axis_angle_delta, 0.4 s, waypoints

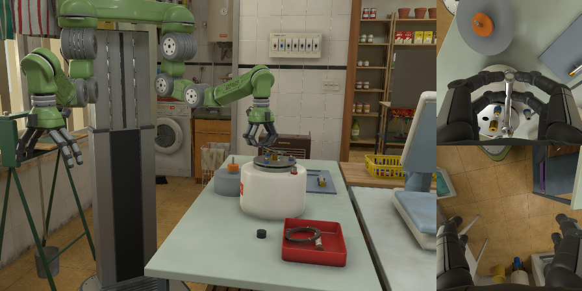R 506 -375 229, 0 0 -100, 76 66 0, 126, tips 19 -85 140, 18 85 140, -18 85 140, -18 -85 140. L 469 351 187, 4 0 -100, 3 100 0, 13, tips 20 15 130, 18 -14 130, -18 -12 130, -18 10 130. Base. Camera 1631 -488 503, -85 48 -21, 49 87 1

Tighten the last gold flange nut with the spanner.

right position: 0.0 0.0 0.0; rotation: 0.73 0.68 0.13 0.4; thumb: 0.0 0.0 0.0; index: 0.0 0.0 0.0; middle: 0.0 0.0 0.0; ring: 0.0 0.0 0.1
left position: 1.6 -2.2 -0.4; rotation: -0.02 0.00 1.00 8.5; gripper: 0.0; thumb: -0.2 -1.1 -0.7; index: -0.1 2.0 -1.2; middle: -0.1 1.8 -1.3; ring: -0.1 -1.8 -1.3
base: 0.0 0.0 0.0
